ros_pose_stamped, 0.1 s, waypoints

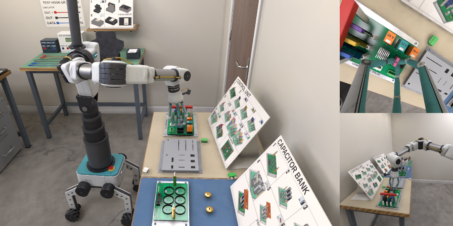R 572 -180 41, 15 -6 -99, 6 -100 7, 2, tips 0 -10 197, 2 5 199, -4 5 198. Base. Camera 651 -1330 799, -10 86 -51, 99 10 -2
pose: {position: {x: 0.5720, y: -0.1800, z: 0.0410}, orientation: {x: 0.996, y: 0.035, z: 0.074, w: 0.033}}
gripper: {position: 0.0017}
thumb: {thumb_x: 0.0000, thumb_y: -0.0096, thumb_z: 0.1969}
index: {index_x: 0.0024, index_y: 0.0053, index_z: 0.1988}
middle: {middle_x: -0.0036, middle_y: 0.0053, middle_z: 0.1977}
base: {forward: 0.0000, left: 0.0000, turn_left: 0.000}

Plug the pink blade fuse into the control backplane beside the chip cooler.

pose: {position: {x: 0.5720, y: -0.1819, z: 0.0309}, orientation: {x: 0.997, y: 0.031, z: 0.067, w: 0.039}}
gripper: {position: 0.0547}
thumb: {thumb_x: 0.0000, thumb_y: 0.0184, thumb_z: 0.1848}
index: {index_x: -0.0346, index_y: -0.0197, index_z: 0.1748}
middle: {middle_x: 0.0314, middle_y: -0.0177, middle_z: 0.1757}
base: {forward: 0.0002, left: 0.0002, turn_left: 0.000}
